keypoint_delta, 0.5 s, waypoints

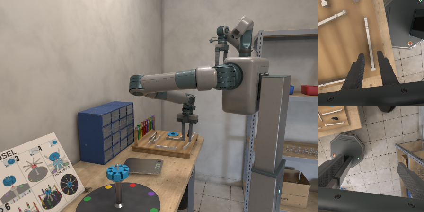R 469 23 1648, 0 100 0, 63 0 78, 128. L 176 474 1297, 0 100 0, 90 0 -43, 30. Base. Camera 571, 0 19 98, 100 0 0

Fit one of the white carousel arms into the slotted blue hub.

R500500499499500501499500501 L500537499 B500500500
